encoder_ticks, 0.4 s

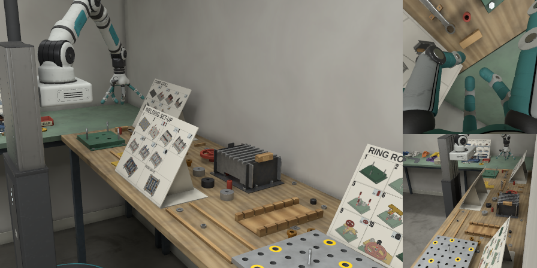R joints -45 47 89 0 44 -42, 483 420 169, 0 0 -100, 6 100 0, 34, tips 0 -25 147, 109 -35 133, 15 20 147, -15 20 146, -112 -36 129. Torso joints 865. Base. Camera -387 -1833 654, 50 82 -27, 85 -52 1
1539,2579,3064,2047,2548,1573,34,0,-25,147,109,-35,133,15,20,147,-15,20,146,-112,-36,129,865,0,0,2048

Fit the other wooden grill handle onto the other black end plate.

1531,2657,3042,2046,2494,1669,34,0,-25,147,113,-37,129,15,20,147,-15,20,147,-112,-37,129,865,0,0,2048
